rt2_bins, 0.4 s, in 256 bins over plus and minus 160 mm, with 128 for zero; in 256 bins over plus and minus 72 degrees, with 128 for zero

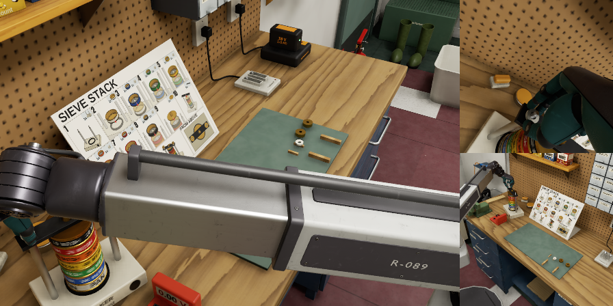R 715 362 232, 4 -4 -100, 98 -22 5, 16, tips 15 32 122, 23 62 123, 6 63 123, -8 29 65, -17 31 58. Base. Camera 166 541 794, 46 -62 -64, -80 -60 0

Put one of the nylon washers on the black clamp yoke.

0 128 128 128 128 128 128 204 128 123 130 128 130 128 128 132 130 127 128 129 128 128 127 128 128 128
